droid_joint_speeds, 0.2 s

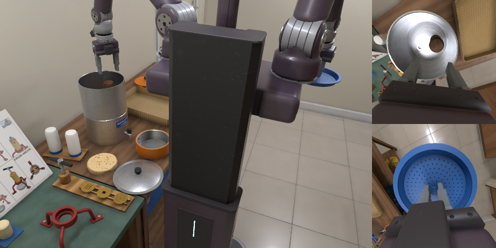R joints 13 25 27 103 1 10 -1, 463 -280 1122, 24 -5 -97, -22 -98 0, 21. L joints 74 42 4 114 2 19 158, 167 545 1095, 1 1 -100, 81 -59 1, 63. Torso joints 935. Base. Camera -796 -174 1579, 79 29 -54, 37 -93 3

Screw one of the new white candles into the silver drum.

[0.00, 0.00, 0.00, 0.00, -0.01, 0.00, 0.01, 0.83, 0.65, 0.05, 0.00, -0.14, 0.03, 0.14, -0.05, 0.32, 0.000, 0.000, 0.000, 0.00]
